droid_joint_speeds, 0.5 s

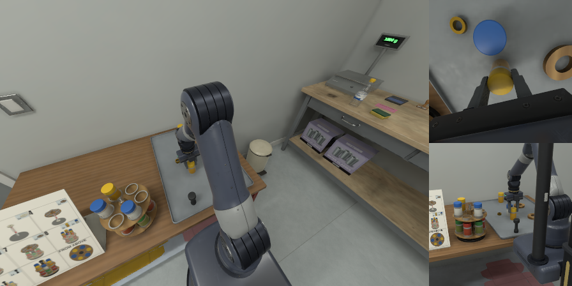R joints -3 38 95 0 47 0, 488 23 66, 0 0 -100, 6 -100 0, 41. Torso joints 501. Base. Camera 13 117 708, 63 -31 -71, -45 -89 0

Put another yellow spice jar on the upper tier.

[-0.13, -0.28, -0.01, 0.00, 0.29, 0.08, 0.70, 0.000, 0.000, 0.000, 0.000]
